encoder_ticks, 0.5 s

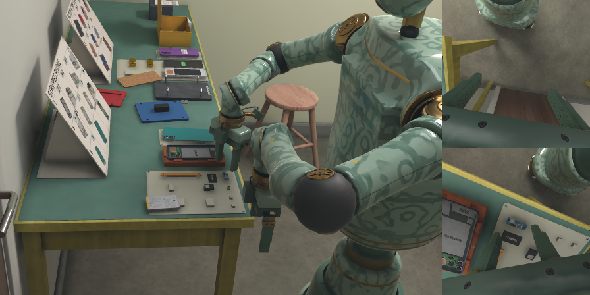R joints 44 54 -62 122 94 -111 59, 360 -240 54, 0 0 -100, -62 79 -1, 50. L joints 92 37 -106 127 103 -93 121, 335 126 118, 0 1 -100, 0 100 1, 110. Torso joints 367. Base. Camera 581 1031 859, -14 -85 -51, -99 10 9
2554,2657,1340,3432,3116,781,2716,50,3090,2464,837,3497,3225,994,3420,110,367,0,0,2048

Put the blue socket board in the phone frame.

2542,2645,1323,3400,3075,817,3087,50,3090,2464,837,3497,3225,994,3420,110,367,0,0,2048
